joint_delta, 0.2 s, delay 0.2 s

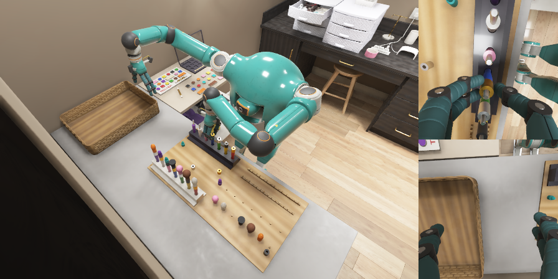R joints 77 105 -34 99 108 -107 -68, 416 -460 266, 0 0 -100, 0 100 0, 126, tips 0 -75 146, 12 74 147, -12 74 147. L joints 111 26 -70 111 -88 96 -69, 337 -65 121, 2 3 -100, -100 -4 -2, 14, tips 0 16 145, 12 -14 146, -12 -15 147. Torso joints 419. Base. Camera 881 430 955, -47 -45 -76, -67 74 -2

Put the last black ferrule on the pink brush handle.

Ri500500500m500500500 L504501503499505502500511t500505500i500494500m500494500
